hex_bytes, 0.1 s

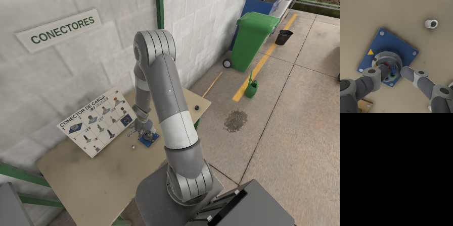R -171 861 477, -8 100 1, -99 -8 15, 19, tips 0 -24 175, 30 103 173, 0 17 178, -30 107 171. Base. Camera 943, 0 80 60, 100 0 0

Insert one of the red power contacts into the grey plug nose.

800800800800800800D9280080D80D8008297E88008008008008287EB800800800
